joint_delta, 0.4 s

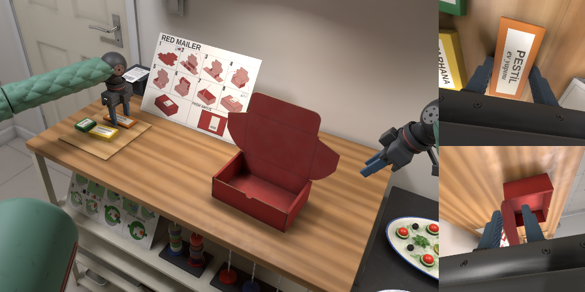R joints 110 55 -91 92 124 -84 -48, 806 -295 220, 2 50 -87, -100 4 0, 30. L joints 99 62 -93 83 93 -94 -68, 838 561 25, 0 0 -100, 100 1 0, 54. Torso joints 460. Base. Camera -3 -335 817, 69 39 -61, 52 -85 4

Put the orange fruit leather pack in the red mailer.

L510499507497503483499498 B500500500
